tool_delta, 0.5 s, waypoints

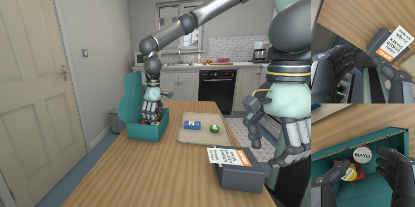R -15 278 637, 0 100 -1, -51 -1 -86, 53, tips 0 -36 145, 23 34 147, 0 34 147, -23 34 147. L 232 201 266, 0 100 0, -33 0 95, 35, tips 0 27 145, 23 -26 147, 0 -26 147, -23 -26 147. Base. Camera 359, -1 32 95, 100 4 0

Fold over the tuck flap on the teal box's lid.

R545462363468512441499t500500500i500500500m500500500r500500500 L500500500500500500499t500500500i500499500m500499500r500499500 B500500500
